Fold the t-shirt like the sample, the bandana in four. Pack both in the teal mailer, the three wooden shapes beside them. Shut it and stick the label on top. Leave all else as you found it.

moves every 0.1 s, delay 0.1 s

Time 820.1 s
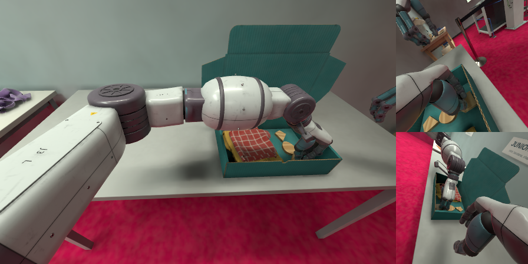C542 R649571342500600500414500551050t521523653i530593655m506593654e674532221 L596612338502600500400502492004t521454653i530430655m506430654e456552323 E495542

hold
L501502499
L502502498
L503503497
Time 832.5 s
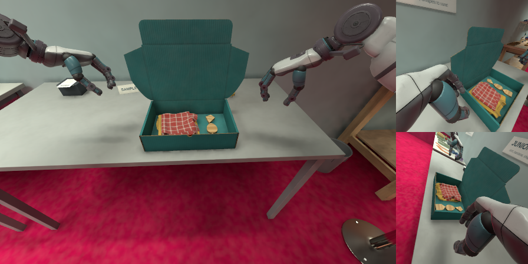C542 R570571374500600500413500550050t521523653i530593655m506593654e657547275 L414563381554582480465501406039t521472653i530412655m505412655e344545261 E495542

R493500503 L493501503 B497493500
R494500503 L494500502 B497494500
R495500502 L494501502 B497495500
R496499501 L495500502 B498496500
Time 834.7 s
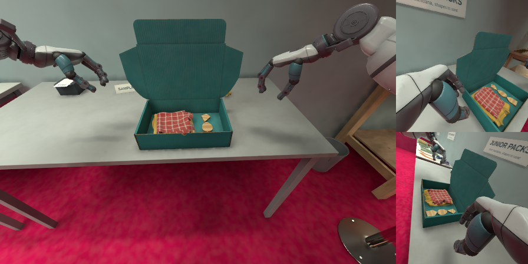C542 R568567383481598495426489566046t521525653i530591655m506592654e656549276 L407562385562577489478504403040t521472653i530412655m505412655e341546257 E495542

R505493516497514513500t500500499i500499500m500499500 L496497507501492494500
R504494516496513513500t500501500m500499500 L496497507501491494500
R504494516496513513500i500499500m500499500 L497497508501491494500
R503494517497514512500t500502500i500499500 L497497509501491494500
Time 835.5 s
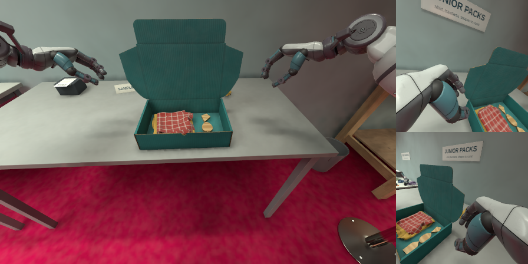C542 R570561397446584499463477590040t522529653i530588655m506590654e657551274 L405559392575566507503507400040t521472653i530412655m505412655e340548253 E495542

R501496517496514513500t500499500 L499499511500491494500
R499496517497514512500 L499497512501491494500e499497498
R498496517497514512500 L500497512501491494500
R496496517496514513500 L501497512501491494500
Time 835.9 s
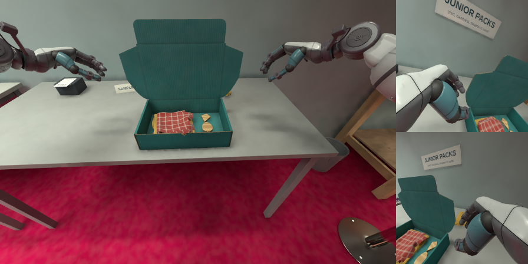C542 R569558404432573507486478596040t521528653i530589655m506589654e657552274 L404557398579559517516507402040t521472653i530412655m505412655e339548252 E495542

R494497517496514513500 L503499514501491494500
R492498518497514512500 L505498516501491494500
R490498518497514512500 L506498517501492494500
R487498518496514512500i500499500 L507498517501492494500
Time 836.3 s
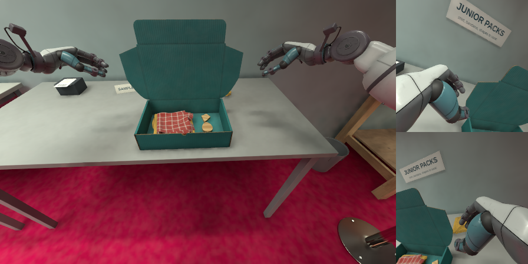C542 R566556412422561517508483598040t521528653i530589655m506589654e656553275 L406556404581552527529506404040t521472653i530412655m505412655e340548254 E495542

R485498518496514512500 L508498518500491494500
R484497519497514513500e493501511 L509498519500491494500
R484498519497513512500e491502513 L509498519501491495500e505493512
R486498515497511510500 L508499516501493496500e505494511
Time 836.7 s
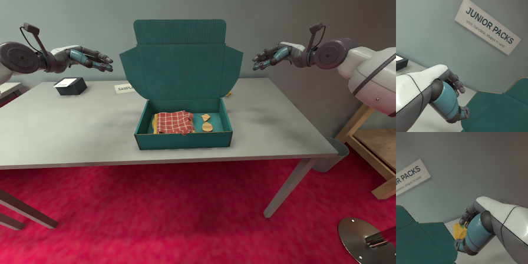C542 R560555420417547529529492595040t521528653i530588655m506589654e653553280 L409555412581545537540503408040t521472653i530412655m505412655e342546259 E495542

R490499510498508507500 L506497511501495497500
R495500505 L503500506
hold
R500499500500501500500
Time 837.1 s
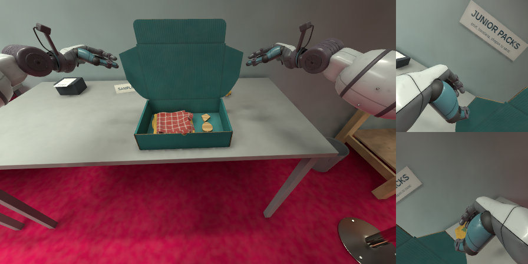C542 R557554424416541535538498593040t521528653i530588655m506589654e651555282 L411554416581541542546503411040t521472653i530412655m505412655e344545261 E495542

hold
R500500500
hold
hold
R494499500 L502500501500499499500
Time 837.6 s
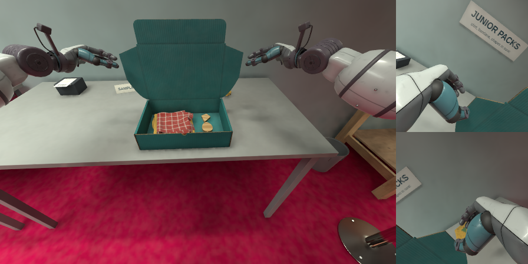C542 R557554424416541536538498592040t521528653i530588655m506589654e651555282 L411554416580541543546503411040t521472653i530412655m505412655e344545261 E495542

R488499499t500501500i500498500m500499500 L505500501t500498500i500502500m500502500
R482500499i500499500m500499500 L512501502t500496499m500502499
R481500499t500507499i500495499m500498500 L516501502t500498500m500502500
R482500500t500502500i500498500m500498500 L518500502
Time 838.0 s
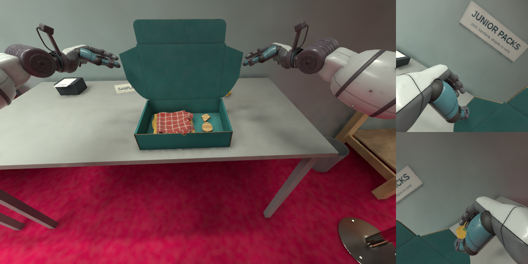C542 R551554424416541536538498592038t521529653i530587655m506588654e649556285 L414555417580541543546502411036t521470653i530414655m505414654e345546263 E495542

R484500500t500503500i500496500m500496500 L517500501t501494499i500504499m500502499
R486500500t500502501i500497501m500496501 L515500500t500499500i500502500m500502500
R488500499i500496500m500496500e496499505 L512500500t500497500i500504500m500505500e502497504
R492501499t500503500i500495500m500495500 L507499500t500498501i500503501e501497502
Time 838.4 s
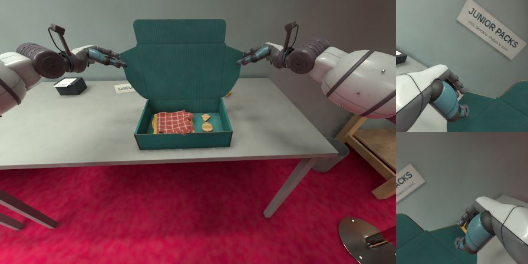C542 R546554423416541536538498592031t521532653i530583655m506584654e646558287 L420555417580541543546502411030t522467653i530417654m505415654e346546265 E495542

R495500499t500505500i500496500m500494500 L504499500i500505500m500505500
Ri500497500 L502501500t500496500i500505500m500504500
Rt500502500m500499500 Li500503499m500501499
Rt500507498i500494499m500498499 Lt500491498i500506498m500503499
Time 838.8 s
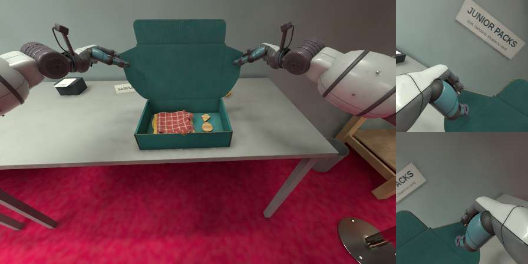C542 R543554423416541536538498592020t522537653i530578655m506578655e646557288 L423555417580541543547502412022t522464653i530422655m505421654e346546265 E495542

Rt500501500i500498500m500498500 Lt499500500i500501500m500501500
Rt500503500i500498500m500496500 Lt500498501i500502501m500504501
R500500500t500505499i500497499m500498499 Lt500499500i500499500m500499500
Rt500499500i500499500m500499500 L501500500t501487497i499507498m500504499
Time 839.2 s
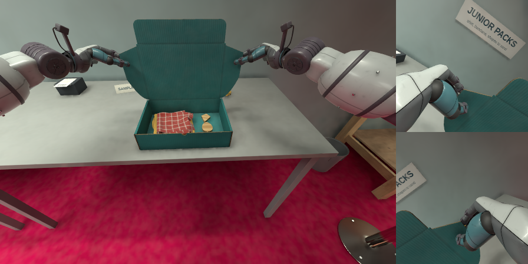C542 R543554423416541536538498592014t522540653i530575654m506575655e646557288 L423555417580541543546502411017t521461653i530424655m505424655e346546265 E495542

Rt500502500i500498500m500498500 L501500500500499500500t500498500i500502500m500502500
R499500499500503500500t499501501i500498501m500497501 L501500499500497500500t500498501i500502501m500504501
R500500498500505500500 L500500498500495500500t499504501i500499501m500500501
R500500499500504500500t500502500i500498500m500499500 L500500498500496500500t500494498i500503499m500502499
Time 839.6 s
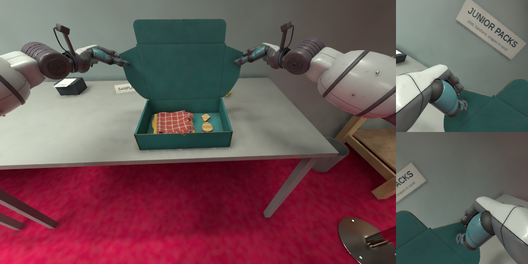C542 R543554423417541538541498591009t521543653i530572655m506573655e646558288 L423555417579541545549502413009t522456653i530427654m505426655e346547265 E495542

Rt501508498i500494498m500496499 Lt500499500i500501500m500502500
Rt500501500i501500500m500499500 Lt500497499i500502499m500502499
Ri500501500 Lt501492498i500505499m501504499
Ri500503501 L500500500t502486495i500509497m501506497
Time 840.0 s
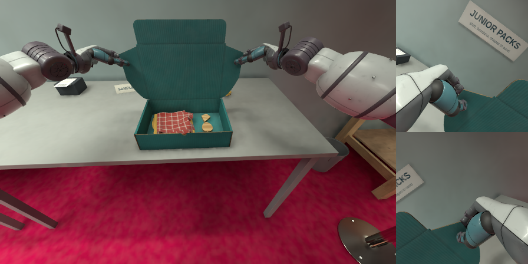C542 R543554423418541540543498590005t521545653i530569654m506572655e646559288 L423555417578541548551502414005t521454652i530429654m505427654e346547265 E495542

Lt501488496i500507498
Rm500499499 Lt501490497m500505498
Lt501492498i499504499
R500500499500501500500 Lt501493498i499503499m500504499
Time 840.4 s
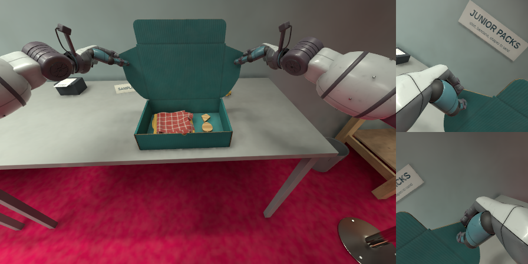C542 R543554423418541540543498590007t521544653i530571655m506572655e646559288 L423555417578541547551502414001t522452652i530432653m506428654e346547265 E495542

R499501497500503500500 L500500498499497500500t501494498i500502499
R499500496500506500500 L501501496500494500500t501496499i500501499m500502499
R499500494500509500500 L502501494500491500500t500498499i501500500e499507497
R498500492500511500500 L502500493500488500500t500499500e500509498
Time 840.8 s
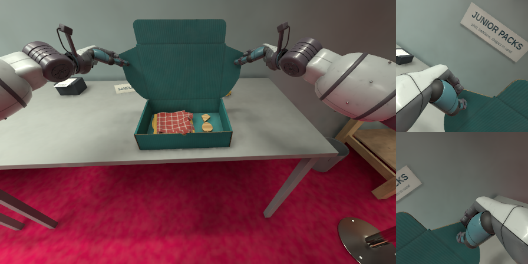C542 R543554422421541546550498587007t521544653i530571655m506572655e645561288 L423555416574541553557502418002t522452652i530431653m506427655e345549264 E495542

R498500491500513500500m499498499 L503501492500486499500e501512499
R497501491500515500500 L504501491500486499500t500497500i499501500m500504499
R496501491500515500500t501501500 L504501491500486500500t501497499
R495501492500515500500 L505501492499485500500
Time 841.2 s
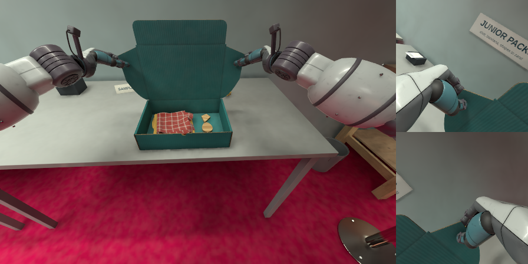C542 R543554419432541560565498576008t520544653i530571655m505573655e643565289 L423555413563540566572502430004t521453653i530431654m506426656e346554264 E495542

R495501492500515501500m501496499 L506501493499485499500t501499500i500500499m500504498
R494501492500515501500t502502500e485507514 L507501493500485499500t501500500i500499500
R493501492500515500500m501494498e483506516 L508501492500485500500
R492500491500514500500e481505517 L509501493500485500500t502499500i500501500
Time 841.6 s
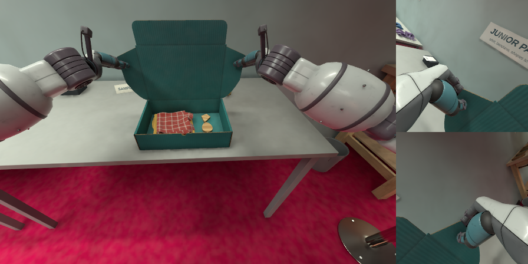C542 R542554416445540574580498560008t520545653i530571655m506575656e638568294 L424555410548540578585501447006t520453652i529429654m506424656e349557268 E495542

R492500492500513500500m501492497e482505516 L509501493500487499500t502498500i500503499m500507497
R491501492499511500500m501491496 L510501493499489499500t502497500i500504499m500508497
R491501493499508500500t503501500 L509501494499492500500e509499513
R492501494500506500500m500491496 L508501495499495500500m501507497
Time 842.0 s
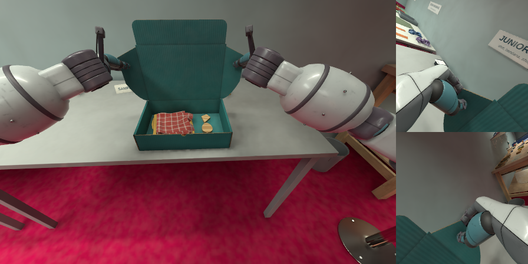C542 R540554413457540581588498547007t521545653i530572655m506574655e632570299 L426555407535540585592501462004t521452653i529430654m505425656e353559273 E495542

R494500495500504500500m500491496 L507501496499497500500t502499500i500501500m501505498
R494500496499503500500m500491496 L507501497499497500500t502500500
Rm500491496 Lt501502500i500499500m500504498
Rm500491496
